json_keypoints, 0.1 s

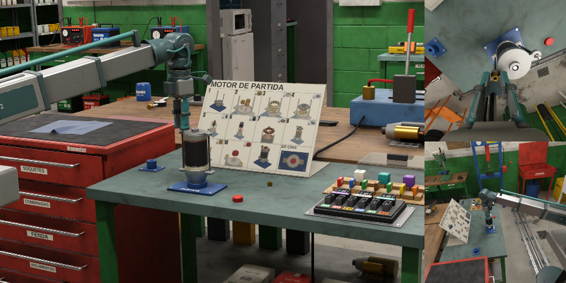R 361 669 1072, 0 0 -100, 90 -44 0, 21. Base. Camera 1421 -1046 1480, -48 85 -22, 88 48 -3
{"arm": {"points": [361.0, 668.6, 1192.4, 342.6, 677.7, 1072.4, 379.5, 659.5, 1072.4]}, "base": [0.0, 0.0, 0.000]}

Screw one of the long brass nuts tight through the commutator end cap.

{"arm": {"points": [360.8, 668.5, 1192.5, 340.2, 665.4, 1072.5, 381.6, 671.7, 1072.5]}, "base": [-0.2, 0.0, 0.000]}
